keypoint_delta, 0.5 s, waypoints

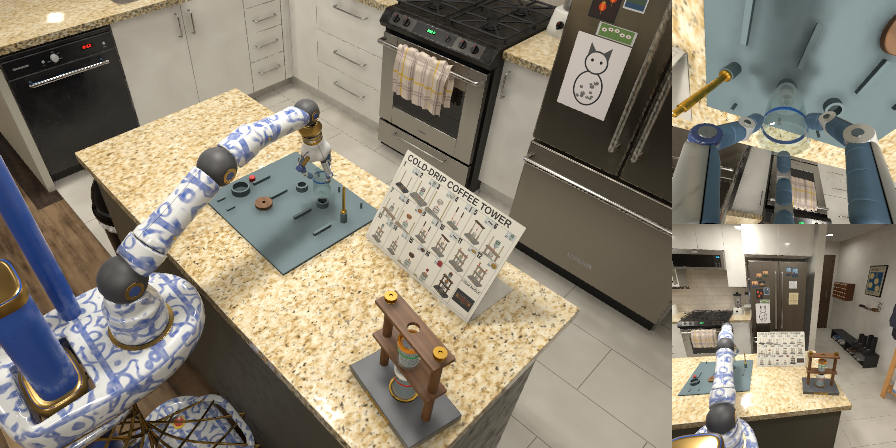R -49 1021 1331, 14 97 17, -54 -7 84, 53, tips 0 -34 146, 30 17 146, -30 17 146. Base. Camera 1163, 0 68 73, 100 0 0

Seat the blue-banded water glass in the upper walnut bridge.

R514411357488499502515501485t500510497i486493496m514492496 B500500500
